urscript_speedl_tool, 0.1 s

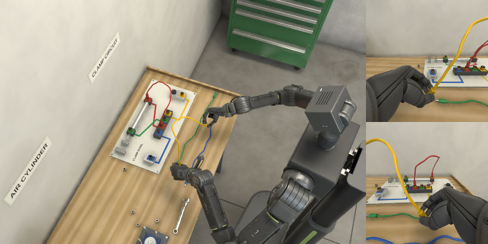R 94 1485 895, -44 79 -43, -70 0 71, 8, tips 12 27 104, 21 48 106, 4 47 105, -9 36 47, -18 35 43. L -34 1483 681, 2 79 62, 100 0 -3, 8, tips 12 -28 104, 19 -49 106, 5 -48 105, -9 -35 47, -18 -35 43. Base. Camera 1600, -1 85 52, 100 1 0

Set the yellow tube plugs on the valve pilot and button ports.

speedl(in_tool([0.000, 0.000, 0.000, 0.00, 0.00, 0.00]), a=5) # right
rq_move(255) # right
set_thumb([0.000, 0.000, 0.000]) # right
set_index([0.000, 0.000, 0.000]) # right
set_middle([0.000, 0.000, 0.000]) # right
set_ring([0.000, 0.000, 0.000]) # right
set_little([0.000, 0.000, 0.000]) # right
speedl(in_tool([0.000, 0.000, 0.000, 0.00, 0.00, 0.00]), a=5) # left
rq_move(255) # left
set_thumb([0.000, 0.000, 0.000]) # left
set_index([0.000, 0.000, 0.000]) # left
set_middle([0.000, 0.000, 0.000]) # left
set_ring([0.000, 0.000, 0.000]) # left
set_little([0.000, 0.000, 0.000]) # left
set_base([0.037, -0.104, 0.11])
